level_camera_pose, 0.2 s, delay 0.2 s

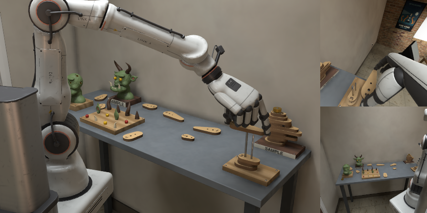R 270 445 1035, 24 93 27, 75 0 -66, 80, tips 21 -3 178, 21 134 180, 9 64 89, -14 61 79, -31 59 72. Base. Camera 1513, 0 35 94, 100 1 0
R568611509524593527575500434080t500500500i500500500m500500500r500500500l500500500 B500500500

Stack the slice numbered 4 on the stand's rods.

R572612514524593527575500434065t500506501i500494501r500500499l501500501
